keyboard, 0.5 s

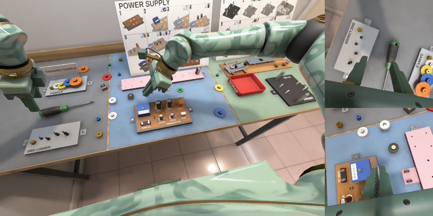R -64 385 316, -57 82 -11, -19 0 98, 5. L -405 329 233, -34 93 -12, -35 -1 94, 46. Base. Head -12 58. Camera 464, 0 85 53, 100 0 0

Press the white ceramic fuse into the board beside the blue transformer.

R> a1 f16 s94 l1 x5
